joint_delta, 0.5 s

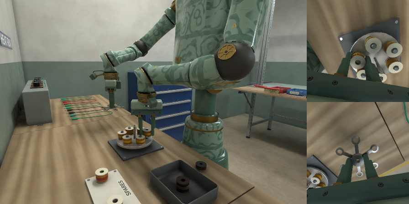R joints 44 26 -72 84 78 -97 90, 418 -136 111, 1 0 -100, -10 -100 0, 27. L joints 21 23 -63 96 60 -102 -12, 301 106 57, 0 0 -100, 98 -22 0, 32. Torso joints 511. Base. Camera 437 715 320, -25 -94 -23, -97 25 1

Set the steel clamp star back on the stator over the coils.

R500500500501501499500473 L497494495476482528483510
